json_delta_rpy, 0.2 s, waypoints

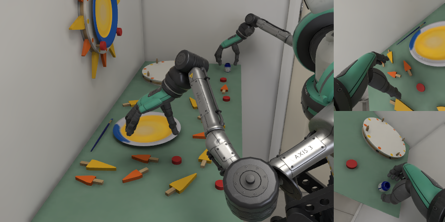R 362 -710 44, -1 0 -100, 100 -1 -1, 55, tips 15 12 125, 21 82 125, 4 82 125, -12 83 122, -27 85 109. L 532 95 130, 0 0 -100, -100 0 0, 96, tips 15 12 123, 21 -106 124, 4 -106 125, -13 -107 122, -28 -104 102. Base. Camera 331 878 603, 18 -87 -46, -98 -19 -3

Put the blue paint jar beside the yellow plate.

{"right": {"position": {"x": 0.3, "y": -0.2, "z": -17.9}, "rotation": {"roll": -0.1, "pitch": -0.7, "yaw": 0.4}, "thumb": {"thumb_x": 0.3, "thumb_y": -0.2, "thumb_z": -0.3}, "index": {"index_x": 0.0, "index_y": -0.2, "index_z": 0.1}, "middle": {"middle_x": 0.0, "middle_y": -0.3, "middle_z": 0.0}, "ring": {"ring_x": -0.1, "ring_y": 0.0, "ring_z": 0.0}}, "left": {"position": {"x": -0.1, "y": 0.3, "z": 0.0}}, "base": {"forward": -0.3, "left": 0.0, "turn_left": 0.0}}
